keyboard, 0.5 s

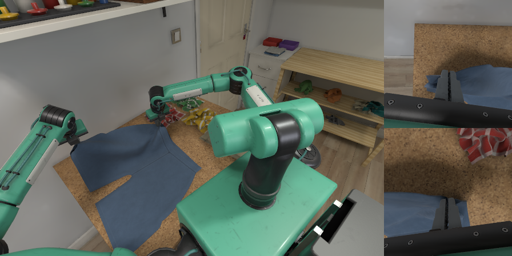R -212 640 774, -18 96 23, 79 0 62, 3. L -500 524 541, -32 86 40, 79 0 62, 2. Base. Camera 1555, -3 66 75, 100 4 0

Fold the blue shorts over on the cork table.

R> d10 r4 s3 i11 j9 L> d2 r4 s6 i7 j6 z2
